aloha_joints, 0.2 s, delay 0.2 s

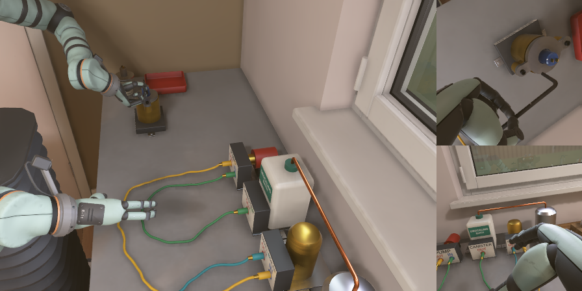R joints -13 41 -1 137 48 -57 89, 383 -240 245, 36 70 -62, 89 -45 2, 81, tips 13 -10 103, 18 89 104, 3 90 105. L joints 40 54 -69 125 40 -112 -47, 444 248 187, 94 32 -8, 9 -2 100, 0, tips 15 -31 90, 16 -43 92, 6 -38 52. Torso joints 313. Base. Camera 449 -720 751, 16 76 -63, 98 -21 1
[0.694, 0.943, -1.200, 2.177, 0.703, -1.948, -0.822, 0.00, 0.015, -0.031, 0.090, 0.016, -0.043, 0.092, 0.006, -0.038, 0.052, -0.233, 0.713, -0.010, 2.396, 0.841, -1.002, 1.560, 1.00, 0.013, -0.010, 0.103, 0.018, 0.089, 0.104, 0.003, 0.090, 0.105, 0.313, 0.000, 0.000, 0.000]

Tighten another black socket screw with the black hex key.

[0.677, 0.709, -1.041, 1.975, 0.900, -2.311, -0.594, 0.00, 0.016, -0.038, 0.086, 0.018, -0.035, 0.086, 0.006, -0.038, 0.053, -0.234, 0.714, -0.009, 2.397, 0.843, -1.000, 1.560, 1.00, 0.013, -0.010, 0.103, 0.018, 0.089, 0.104, 0.003, 0.090, 0.105, 0.313, 0.000, 0.000, 0.000]
